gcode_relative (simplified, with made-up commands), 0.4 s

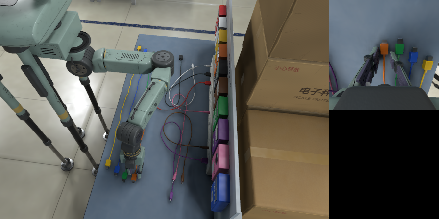R 526 -391 22, 1 -17 -98, -100 -1 -1, 28. Base. Camera 693 -717 975, -8 56 -82, 99 14 0

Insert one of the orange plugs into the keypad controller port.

G91 G1 X0.0 Y0.0 Z-0.5 A0.0 B0.2 C0.0 S0.2
